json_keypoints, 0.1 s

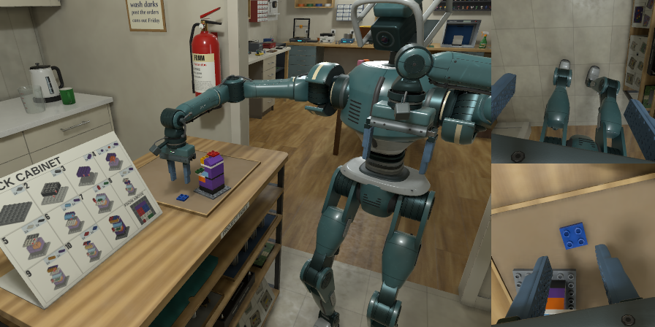R 487 -491 89, -1 0 -100, 27 -96 -1, 45. L 393 140 302, 0 0 -100, 0 -100 0, 110. Base. Camera 1107 321 613, -69 -58 -43, -64 77 -1
{"right": {"points": [487.8, -491.5, 208.8, 478.1, -459.8, 89.0, 495.5, -522.1, 88.6]}, "left": {"points": [392.6, 139.8, 422.0, 392.8, 74.7, 302.0, 392.6, 204.7, 301.9]}, "base": [0.0, 0.0, 0.000]}

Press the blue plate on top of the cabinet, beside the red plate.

{"right": {"points": [485.4, -491.1, 180.9, 475.7, -460.2, 60.9, 495.4, -521.9, 60.9]}, "left": {"points": [392.5, 139.8, 422.0, 392.7, 74.7, 302.1, 392.5, 204.7, 302.0]}, "base": [-0.1, 0.0, 0.000]}
